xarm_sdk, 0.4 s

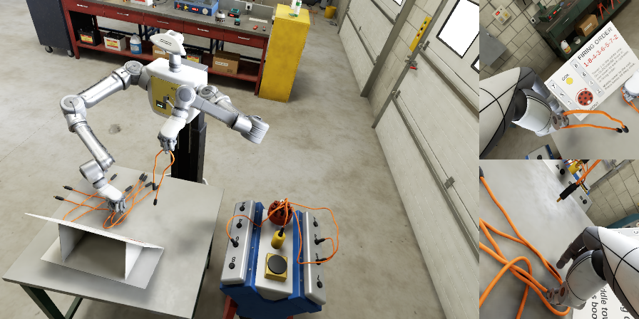R 696 49 44, 24 5 -97, -9 100 3, 22, tips 14 24 134, 16 78 136, 7 47 80, -11 43 71. L 576 268 432, 0 1 -100, -100 3 0, 0, tips 18 -44 134, 18 -55 136, 7 -48 68, -11 -47 61. Base. Camera 1325 742 1200, -73 -17 -66, -34 93 14
right.set_servo_cartesian([695.7, 48.8, 44.1, 178.1, 14.0, -175.6])
right.set_gripper_position(184)
right.move_thumb(14.2, 23.6, 134.0)
right.move_index(16.4, 78.0, 135.5)
right.move_middle(6.9, 46.6, 80.2)
right.move_ring(-10.5, 43.3, 71.0)
left.set_servo_cartesian([576.2, 267.6, 432.5, -179.9, 0.4, -91.7])
left.set_gripper_position(0)
left.move_thumb(17.5, -44.4, 134.2)
left.move_index(18.4, -55.3, 135.6)
left.move_middle(7.1, -48.4, 67.7)
left.move_ring(-11.3, -46.7, 60.5)
base.move(0.0, 0.0, 0.0)

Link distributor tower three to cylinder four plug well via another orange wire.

right.set_servo_cartesian([688.3, 43.1, 81.8, 178.1, 13.9, -176.0])
right.set_gripper_position(185)
right.move_thumb(14.0, 23.8, 133.9)
right.move_index(16.6, 77.8, 135.0)
right.move_middle(6.9, 46.6, 80.7)
right.move_ring(-10.5, 43.3, 71.1)
left.set_servo_cartesian([576.0, 267.7, 432.8, -179.8, 0.4, -91.7])
left.move_thumb(22.1, -80.3, 115.2)
left.move_index(25.8, -18.5, 114.4)
left.move_middle(7.1, -48.3, 67.4)
left.move_ring(-11.2, -46.0, 60.4)
base.move(0.0, -0.1, 0.0)
